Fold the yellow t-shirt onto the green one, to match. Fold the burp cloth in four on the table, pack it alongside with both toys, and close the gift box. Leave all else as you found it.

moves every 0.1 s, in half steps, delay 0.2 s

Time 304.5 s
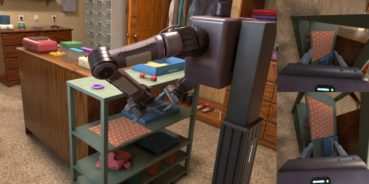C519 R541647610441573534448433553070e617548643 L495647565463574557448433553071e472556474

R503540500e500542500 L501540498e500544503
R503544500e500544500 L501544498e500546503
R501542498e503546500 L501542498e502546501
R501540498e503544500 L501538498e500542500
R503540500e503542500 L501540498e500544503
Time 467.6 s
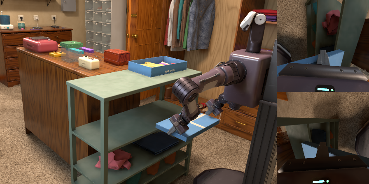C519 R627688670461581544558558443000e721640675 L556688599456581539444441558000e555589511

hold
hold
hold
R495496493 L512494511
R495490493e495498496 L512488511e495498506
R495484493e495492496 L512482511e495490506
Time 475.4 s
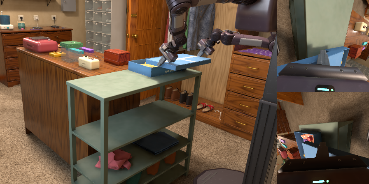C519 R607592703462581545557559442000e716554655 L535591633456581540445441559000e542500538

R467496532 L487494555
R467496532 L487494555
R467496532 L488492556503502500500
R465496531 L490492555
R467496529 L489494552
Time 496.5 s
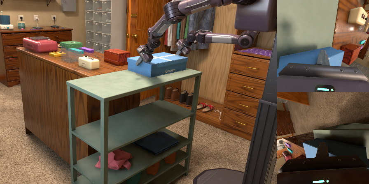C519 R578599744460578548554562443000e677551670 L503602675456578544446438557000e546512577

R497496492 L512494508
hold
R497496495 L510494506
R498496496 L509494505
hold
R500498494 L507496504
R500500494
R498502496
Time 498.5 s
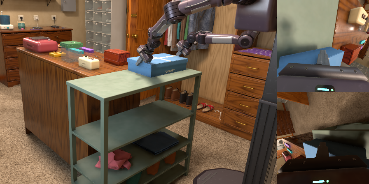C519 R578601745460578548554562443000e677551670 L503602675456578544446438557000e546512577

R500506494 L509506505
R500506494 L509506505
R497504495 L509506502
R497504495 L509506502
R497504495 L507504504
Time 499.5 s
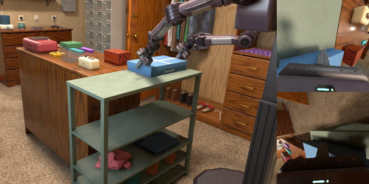C519 R578605745460578548554562443000e677551670 L503607675456578544446438557000e547515578

hold
hold
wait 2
R503498500 L504498498
R509498505 L498496493
R515496510 L492494488
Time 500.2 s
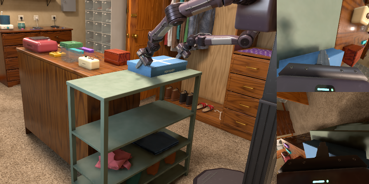C519 R578605745460578548554562443000e677551670 L503607675456578544446438557000e547515578

R518490513 L488490484
R518480513 L487480481
R519472511500500500525 L491470479502500501525
R522458506 L494458479
R524448500500500500540 L500448479500500500540e484470476
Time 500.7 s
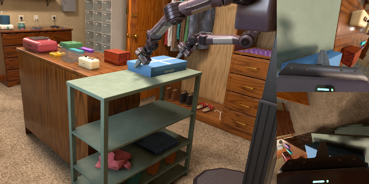C519 R581602748460578548554562443000e679551670 L500604672456578545446437557000e546513575

R525442495500500500540 L505440476500500500540
R527438494500502500540e506504490 L510438474500500500540
R528438490500500500540 L512436474500500500540
R527438484500500500540 L516438472500500500540
R530444481500500500540 L521444470498500499540
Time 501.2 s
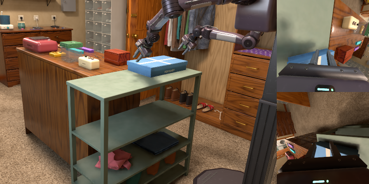C519 R588587748460578548554563443052e683553669 L501589666456578545447437556034e541506565

R530448481500500500536 L521448473500500500540
R529458482 L520458475500500500540
R524466484 L517466478
R519476487 L513474482
R515484492 L511484488
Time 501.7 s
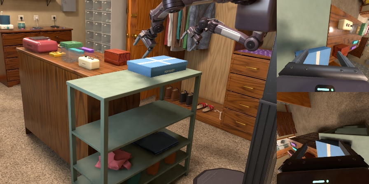C519 R595574743460578548554562443110e687555664 L505576658456578545447437556106e540499554

L508492494
R504498498
R503498500
hold
hold
hold
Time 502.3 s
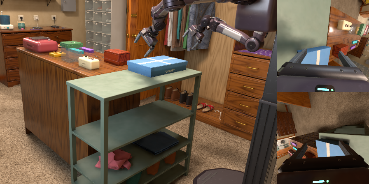C519 R597571741460578548554562443110e687556662 L507573656456578545446437556110e540498551

hold
R503498497 L504498498
hold
hold
hold
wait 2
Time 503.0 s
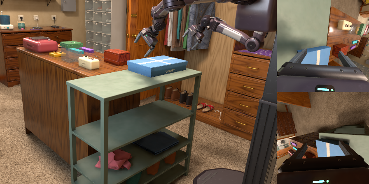C519 R597571741460578548554562443110e687556661 L507573656456578545446437556110e540498550

hold
hold
hold
hold
hold
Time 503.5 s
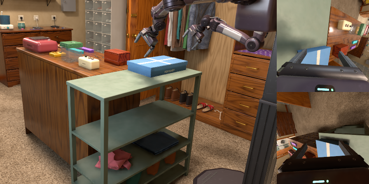C519 R597571741460578548554562443110e687556661 L507573656456578545446437556110e540498550

done
